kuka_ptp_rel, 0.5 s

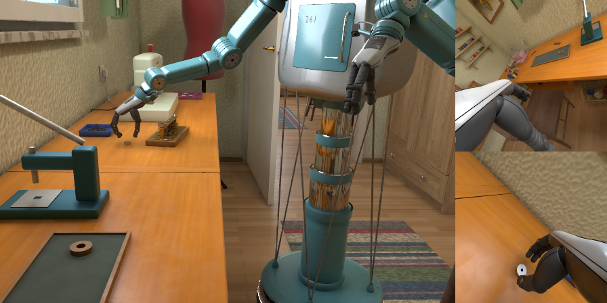R joints 21 31 -2 55 11 -44 33, 492 -533 42, 0 0 -100, 78 -63 0, 39, tips 15 20 124, 24 74 125, 6 74 125. L joints 7 39 -4 132 24 -94 36, 406 319 269, 0 0 -100, -98 -19 0, 96, tips 15 12 123, 21 -106 124, 4 -106 125. Torso joints 421. Base. Camera 1171 758 413, -64 -71 -29, -75 66 2

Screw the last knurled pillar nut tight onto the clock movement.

R: PTP_REL {A1 3.20, A2 -1.44, A3 -0.97, A4 -9.39, A5 -0.43, A6 6.52, A7 -1.31}
R: GRIP(35.5)
R: SET_thumb({thumb_x -0.1, thumb_y 2.2, thumb_z 0.0})
R: SET_index({index_x 0.0, index_y 0.0, index_z 1.0})
R: SET_middle({middle_x 0.0, middle_y -2.1, middle_z 0.0})
